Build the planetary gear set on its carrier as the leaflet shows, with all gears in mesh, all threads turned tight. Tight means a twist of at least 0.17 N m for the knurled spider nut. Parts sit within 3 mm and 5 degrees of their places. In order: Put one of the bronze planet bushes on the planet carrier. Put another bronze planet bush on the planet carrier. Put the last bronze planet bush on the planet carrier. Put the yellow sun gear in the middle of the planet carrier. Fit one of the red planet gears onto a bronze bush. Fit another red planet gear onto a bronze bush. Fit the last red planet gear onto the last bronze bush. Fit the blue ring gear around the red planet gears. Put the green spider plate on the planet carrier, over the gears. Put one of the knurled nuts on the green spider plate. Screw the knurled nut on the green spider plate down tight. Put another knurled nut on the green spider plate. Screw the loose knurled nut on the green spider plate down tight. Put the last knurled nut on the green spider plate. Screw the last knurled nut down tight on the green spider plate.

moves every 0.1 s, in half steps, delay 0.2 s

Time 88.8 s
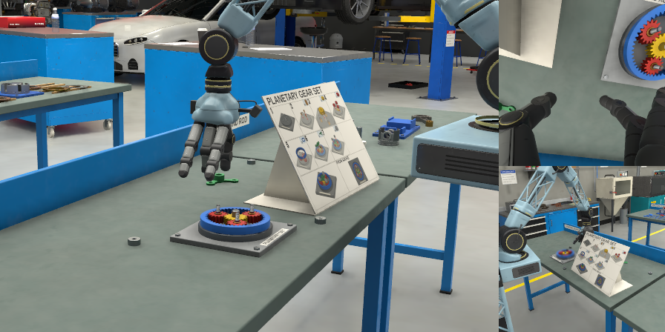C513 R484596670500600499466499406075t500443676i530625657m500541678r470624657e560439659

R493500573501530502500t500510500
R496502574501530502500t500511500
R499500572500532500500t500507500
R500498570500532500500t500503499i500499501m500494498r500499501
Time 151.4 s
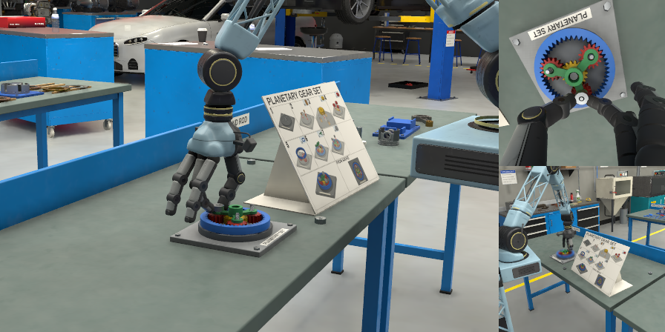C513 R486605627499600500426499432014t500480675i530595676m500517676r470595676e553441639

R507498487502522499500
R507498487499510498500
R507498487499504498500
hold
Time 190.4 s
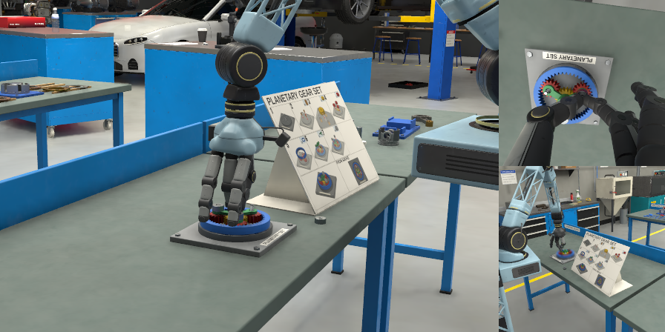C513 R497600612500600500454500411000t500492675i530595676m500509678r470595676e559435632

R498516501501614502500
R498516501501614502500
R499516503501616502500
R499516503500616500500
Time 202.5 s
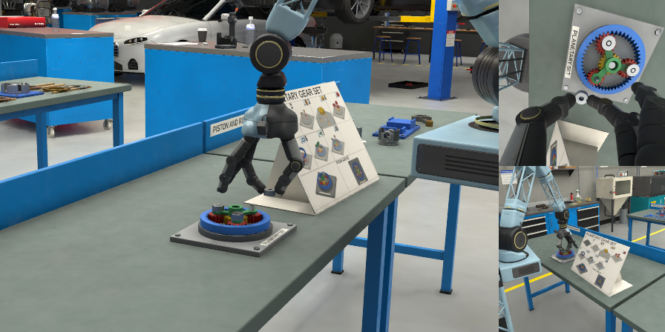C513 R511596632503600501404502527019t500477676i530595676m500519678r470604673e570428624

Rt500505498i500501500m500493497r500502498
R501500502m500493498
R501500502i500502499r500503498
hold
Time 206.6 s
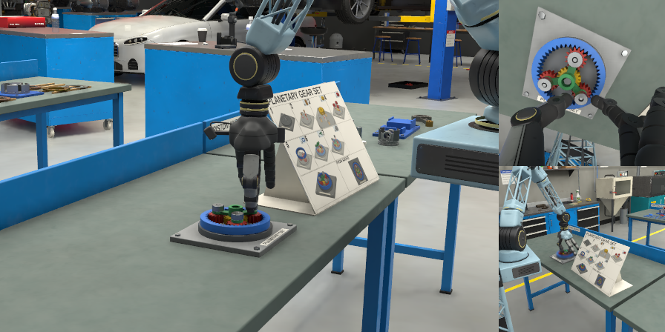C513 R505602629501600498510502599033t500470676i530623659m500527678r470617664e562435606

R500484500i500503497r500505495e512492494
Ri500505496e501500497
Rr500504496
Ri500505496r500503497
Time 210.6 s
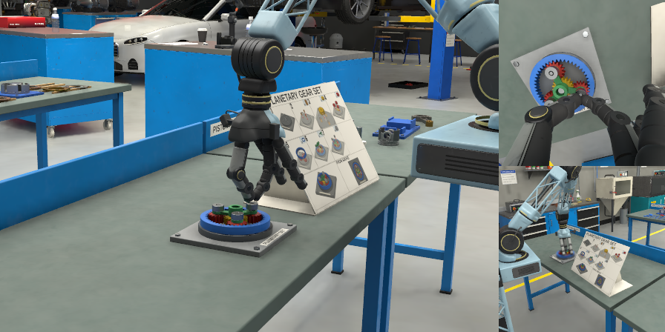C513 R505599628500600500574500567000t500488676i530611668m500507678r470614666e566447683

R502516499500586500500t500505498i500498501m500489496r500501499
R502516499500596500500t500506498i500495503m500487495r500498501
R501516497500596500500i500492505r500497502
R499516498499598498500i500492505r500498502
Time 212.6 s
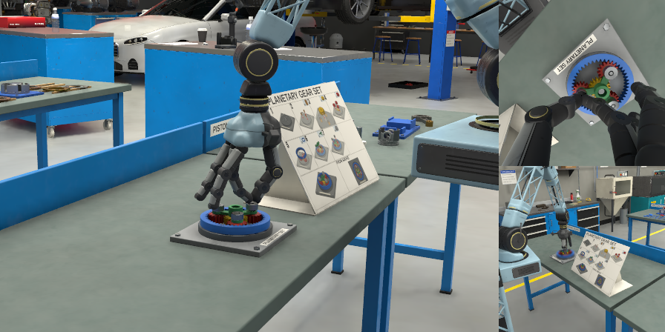C513 R504600628500600500404500473000t500489675i530595676m500507677r470603674e564432636

R501514502501614502500
R501514502501614502500
R501514502501614502500
R501514502501614502500
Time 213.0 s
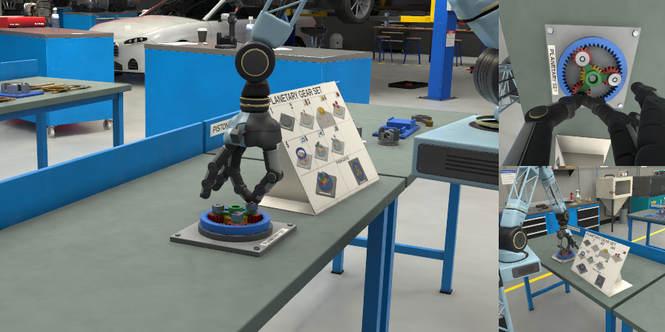C513 R505600628500600500415500553000t500489675i530595676m500507677r470603673e564431626

R501514502501616502500
R503514501500614500500
R503514501500610500500
R502514499502610499500
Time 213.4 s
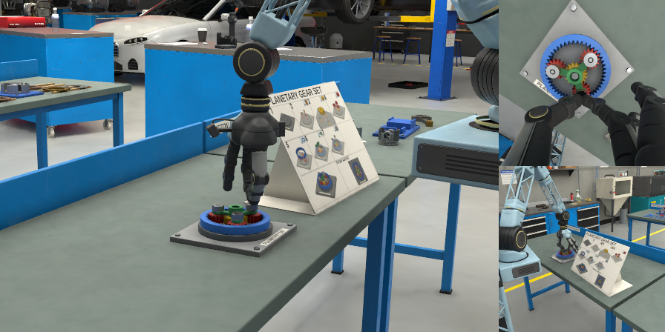C513 R505600629500600499484501599000t500489675i530595676m500507677r470603673e564432616

R502514499502610499500
R502508499502588499500
R501496502502546499500
R501488502
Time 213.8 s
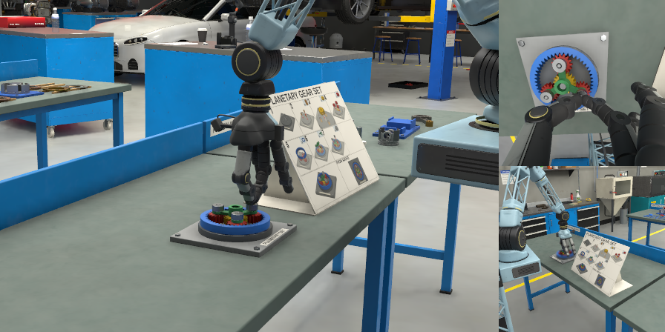C513 R505600628500600499559501581000t500489675i530595676m500507677r470603673e564434605

R498488501
hold
hold
hold
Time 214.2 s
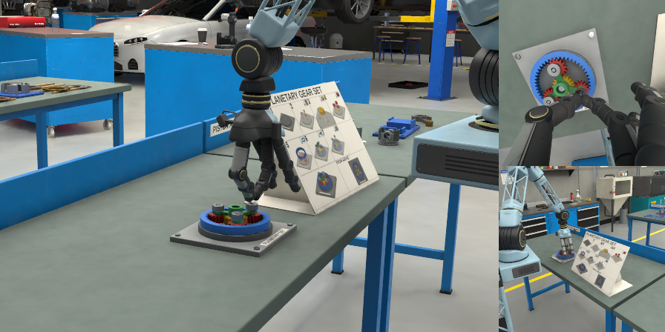C513 R505598629500600500568500574000t500489675i530595676m500507678r470603673e566434601

R500500500501456502500
R500500500501412502500
R500498504500396500500t500503499i500497502m500494498r500503498
R499498503500394500500t500501499i500504498m500496498r500507495
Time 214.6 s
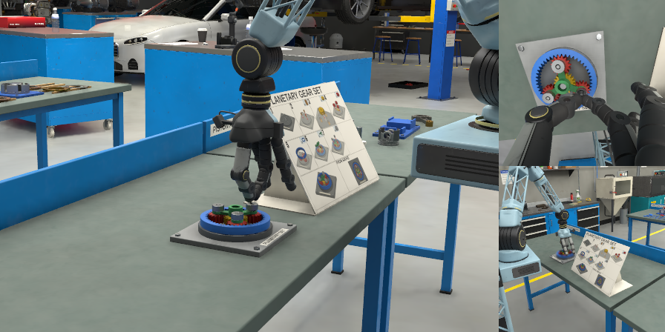C513 R505598628500600500550500587000t500489675i530595676m500507678r470603673e566433603

R498500501500392500500i500509495m500496498r500510493
R498500501502394499500i500512494r500512492
R498500501500394500500i500510495r500511492
R499500498499394498500i500507496r500509494
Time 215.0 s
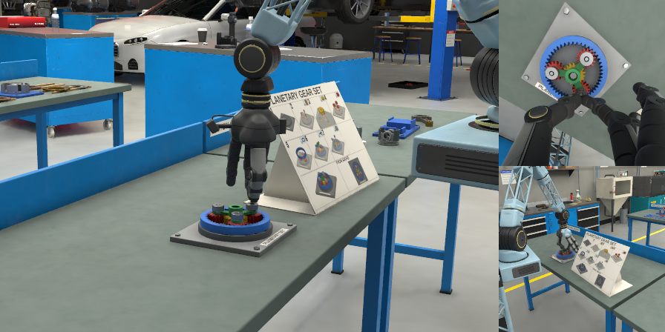C513 R505598629500600500472499596000t500488675i530600674m500507678r470605672e566431614

R500500500499394498500
R499500498500392500500t500502499i500503498r500505496
R500500500500390500500
R500500500500388500500
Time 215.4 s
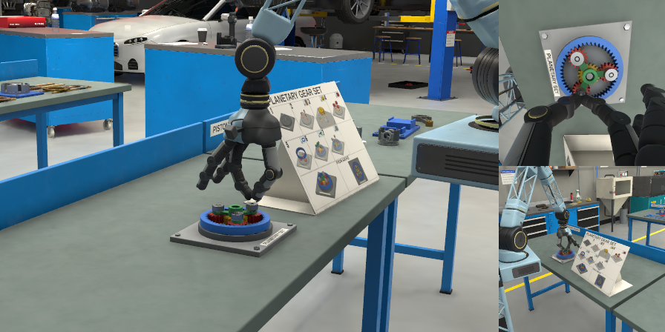C513 R504598628500600500411500546000t500488675i530608669m500507678r470613667e566430624

R499500498500390500500r500504497
R499500498500392500500
R502500499502394499500m500497499e500504538
R502500499502394499500t500501499
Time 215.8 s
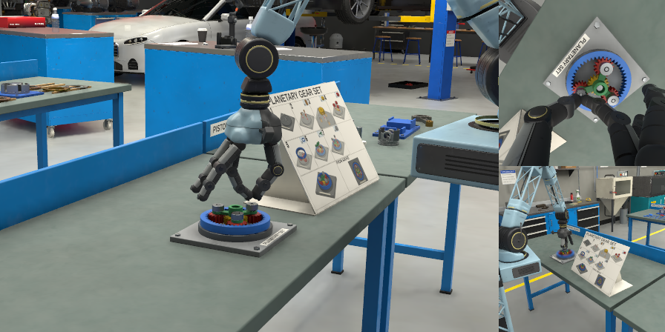C513 R504598628499600500406500465000t500488675i530610668m500507678r470613667e566430634

R502500499499394498500
R500500500499394498500
R500502500500394500500
R504502498500394500500
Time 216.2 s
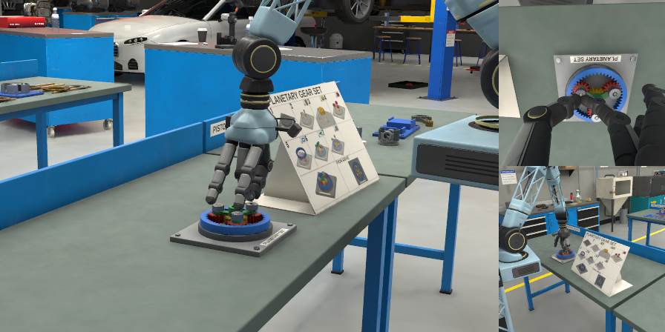C513 R505598628500600500461500408000t500487675i530610668m500507678r470615666e566431644

R504500498500394500500
R501500502500396500500
R501500502502398499500
R502500499502398499500
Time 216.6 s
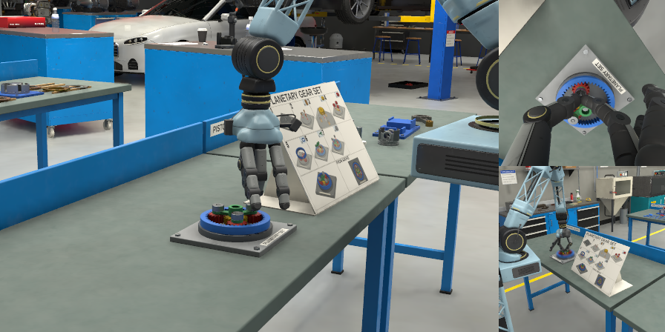C513 R505598627500600500539500408000t500487675i530610668m500507678r470615666e566434655

R503502501499400498500t500502500
R501500502499402498500
R501500502500402500500
R501500502500402500500t500502499
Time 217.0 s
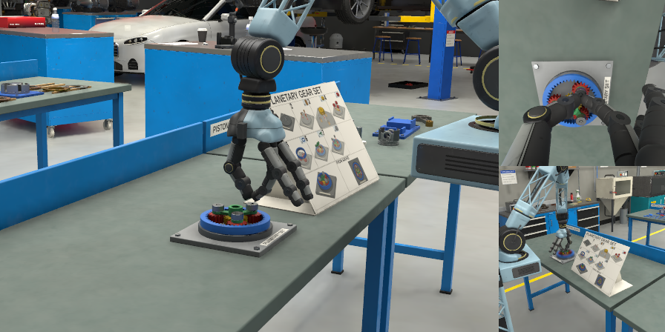C513 R505598628500600500592500461000t500487675i530610668m500507678r470615666e566438666

R501502502500404500500
R501502502500406500500
R501500502500408500500
R500508500500432500500
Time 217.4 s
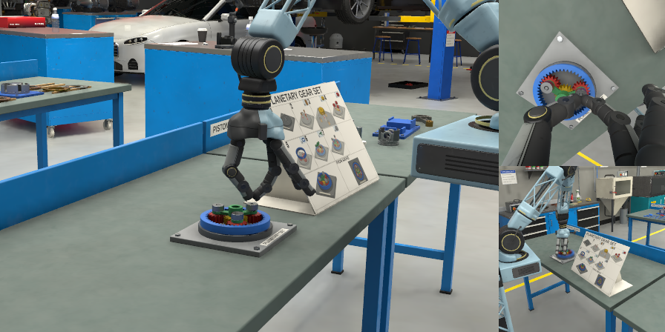C513 R505598628500600500595500533000t500487675i530610668m500507678r470615666e566443678

R500522500500470500500e483530524
R499524498500516500500
R499514498500560500500
R499514498500586500500t500505498m500491498
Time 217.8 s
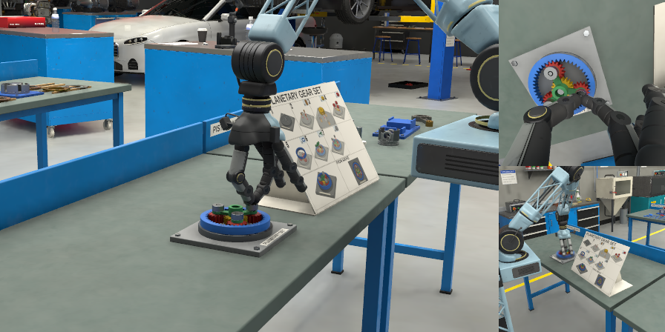C513 R505600628500600500575500566000t500487675i530610668m500507677r470615666e564450686

R498512496498594501500t500508497i500495503m500488496r500499501
R499512498498596501500i500492505r500497502
R497512499500598500500i500492505r500495503
R496512497500600500500t500509497i500492504r500496503
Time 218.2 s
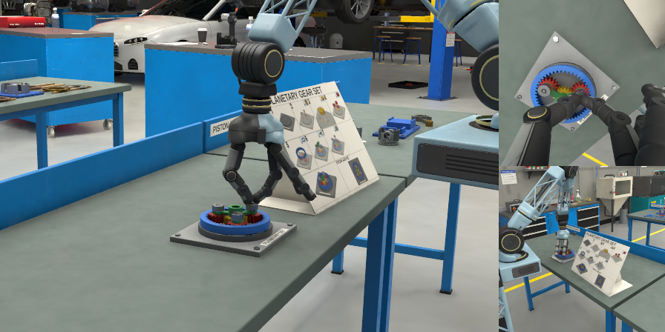C513 R506600628500600500599500511000t500487675i530608670m500506676r470614666e564445679

R497512499501602502500i500494503m500487496r500494504
R497512499501602502500i500495502r500494504
R496512502500604500500i500496502r500498501
R496512502498604501500r500499501
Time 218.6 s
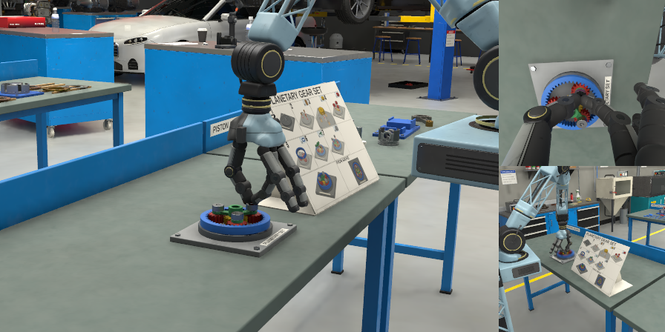C513 R505600627500600500581500441000t500487676i530599675m500506676r470608670e564439667

R496512502500604500500i500498501r500499500
R497512504500606500500r500498501
R497512504500610500500r500499500
R500512504501610502500r500497501
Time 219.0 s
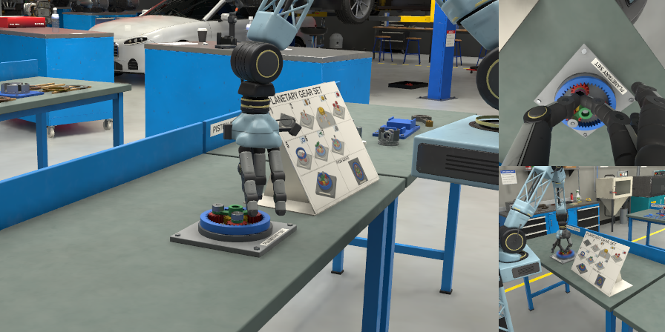C513 R505600627500600500518500402000t500486676i530595676m500505676r470605672e564436656

R500512504500612500500r500496502
R500512504500614500500r500495502
R503512505500616500500r500495502
R503512505500616500500r500496502
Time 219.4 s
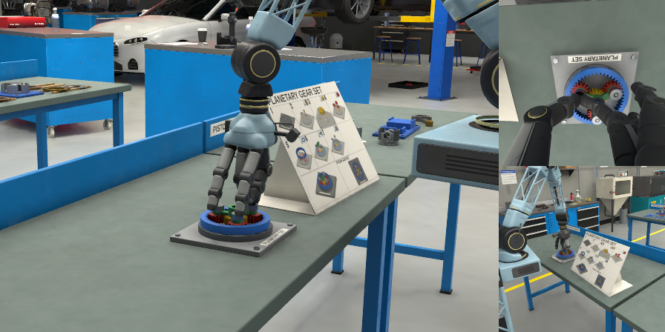C513 R504600627500600500441500420000t500487676i530595676m500505676r470601673e564433645

R505512504500614500500r500496502
R504512503500614500500
R504512503500614500500
R505512502500616500500
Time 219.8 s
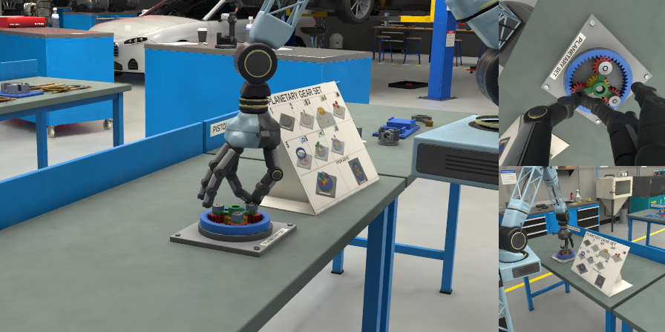C513 R504600628499600500400499491000t500487676i530595676m500505677r470596676e564432635

R504512500500616500500
R504512500499614498500
R504512498499614498500
R504512498500614500500
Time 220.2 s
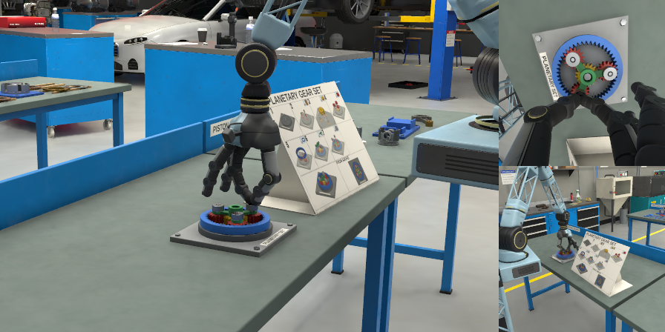C513 R504600629499600500427499569000t500487676i530595676m500505677r470595676e564431624

R504512495500614500500
R503512496500614500500
R503512496499614498500t500509497
R502512495500612500500
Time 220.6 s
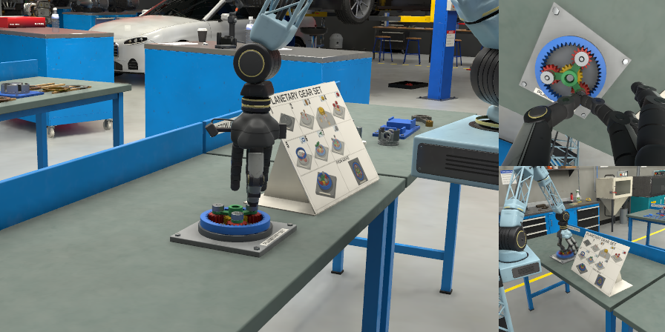C513 R505600629499600500502500600000t500487676i530595676m500505677r470595676e564432613

R500506496500590500500
R498494496500548500500
R499486498
Rm500489495
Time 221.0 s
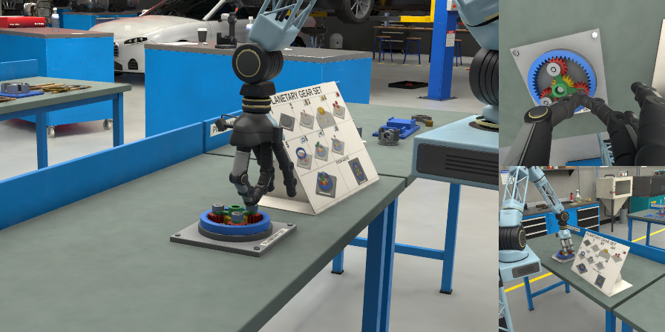C513 R505600629500600500566500575000t500487676i530595676m500506677r470595676e564434602

R500494500
hold
hold
R501498502500458500500
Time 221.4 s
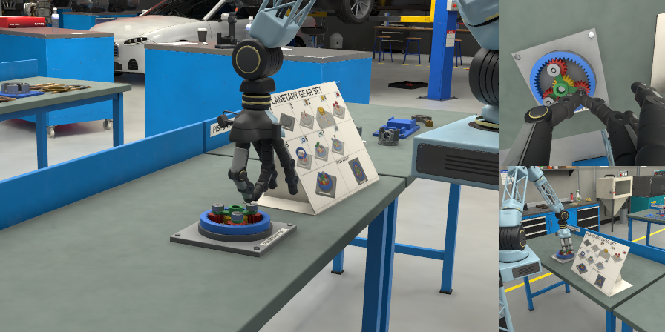C513 R505598628500600500568500573000t500487676i530595676m500506678r470595676e566434601

R499498503500414500500
R498500505500398500500t500505498i500496502m500494497r500496501
R499500503500396500500t500503499i500503498m500497499r500504498
R498500501500394500500i500509496m500497499r500510495
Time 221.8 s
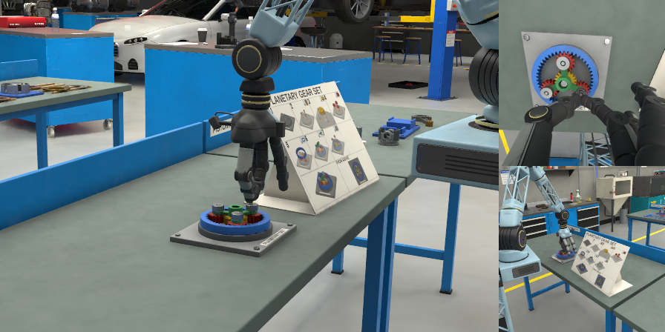C513 R505598629500600501533500594000t500487676i530595676m500506678r470595676e566432605

R498500501500392500500i500512494r500513494
R498500501499392498500t500503498i500510494m500497498r500510494
R497500499499392498500i500507496r500507496
R497500499500390500500t500502498i500505497
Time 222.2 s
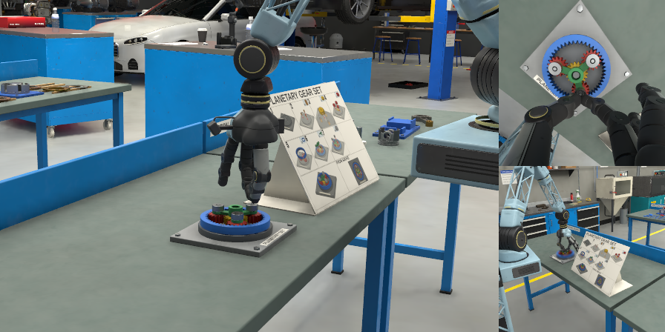C513 R505598629500600501455499589000t500487676i530603672m500507678r470604672e566431616

R499500498500388500500r500503498
R501500497500388500500m500497499
R499500498500390500500i500501499
R499500498500390500500
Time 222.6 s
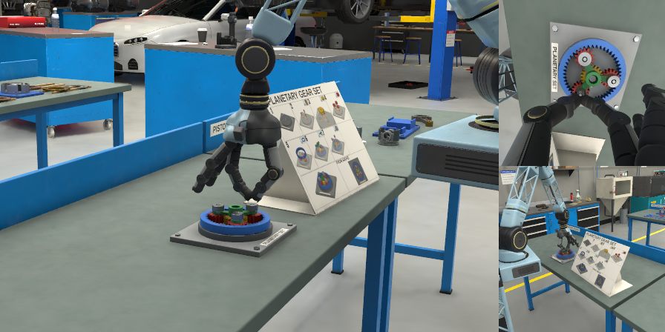C513 R504598628500600500403500526000t500487675i530609669m500507677r470609669e566430626

R501500497499390498500
R502500499499390498500
R502500499500390500500
R502500499500392500500e500506538
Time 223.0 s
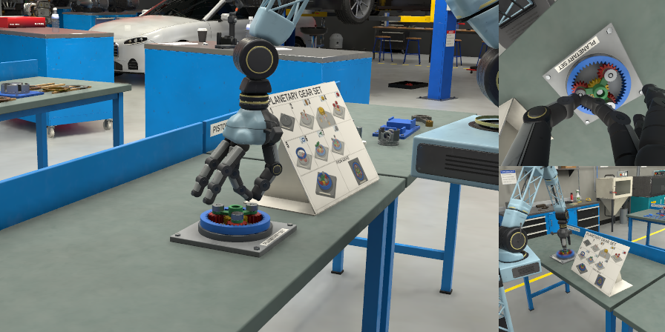C513 R504598628500600500416500446000t500487675i530610668m500507677r470610668e566431637

R504500498500394500500
R504500498500394500500
R503500501500396500500
R503502501502398499500
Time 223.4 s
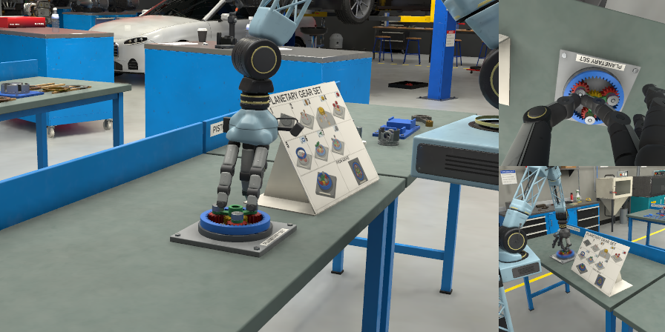C513 R505598627500600500482500402000t500487675i530610668m500507677r470610668e566432646

R502502499502398499500
R502500499500398500500
R503500501500400500500
R504500503499402498500
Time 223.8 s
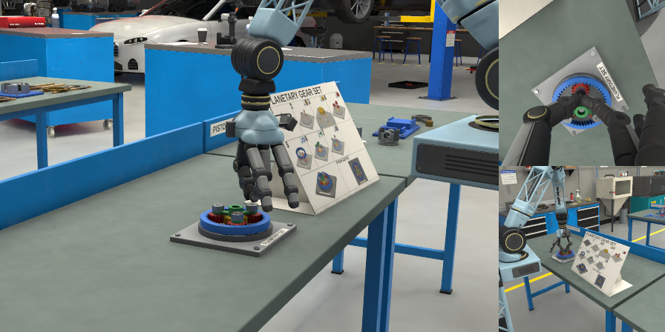C513 R505598627500600501557501418000t500487675i530610668m500507677r470610668e566435657

R501500502499402498500
R502502504500402500500
R502502504500402500500
R501500502500404500500
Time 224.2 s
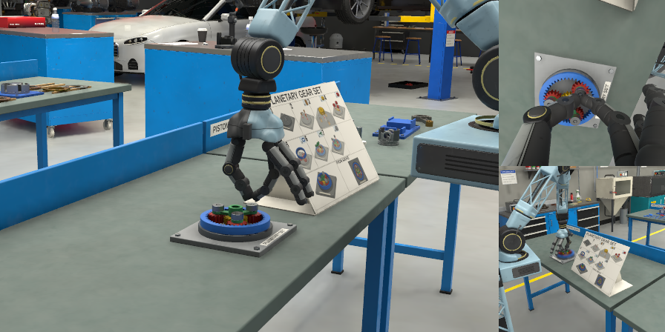C513 R505598628500600500598500478000t500487675i530610668m500507677r470610668e566439669

R499500503500406500500
R499500503500406500500
R500510500500432500500e493538548
R500522500500470500500e485536532
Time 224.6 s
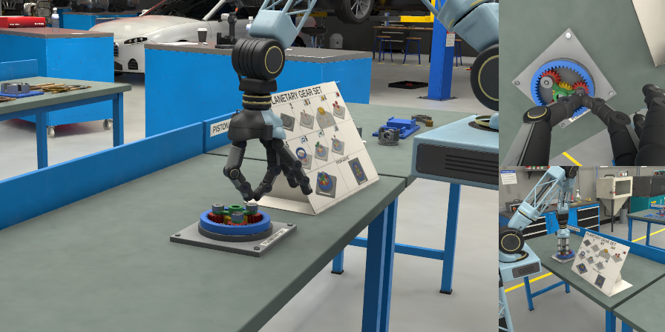C513 R506598628500600500587500549000t500487675i530610668m500507677r470610668e566445680

R500522500500518500500
R499514498500560500500t500504499i500501500m500494499r500501499
R498512496500586500500t500507498i500498501m500492498r500498501
R498512496498594501500t500508497i500494504m500490497r500495504
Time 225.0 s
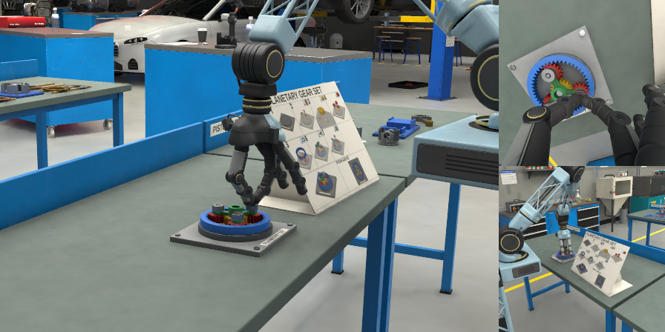C513 R506600628500600500582500558000t500486675i530610668m500506676r470610668e564450687

R498512496498596501500t500509497i500492505m500489497r500494504
R498512496500598500500i500492505m500488497r500492505
R496512497500600500500i500492504r500493504
R497512499500600500500m500488496r500493503
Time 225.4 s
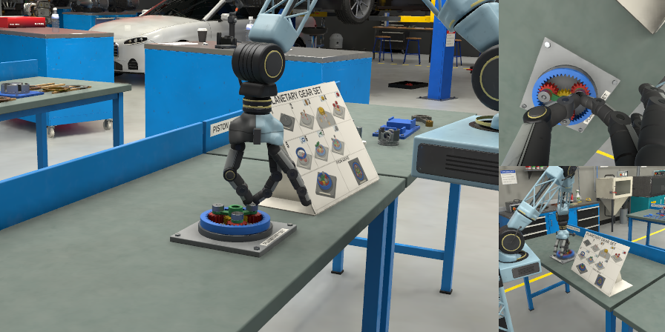C513 R506600628500600500600500493000t500486676i530604672m500506676r470605671e564444677

R496512500500602500500t500510497i500495502r500495502
R496512500500604500500i500496502m500488496r500496502
R496512500501606502500r500497501
R496512502501606502500
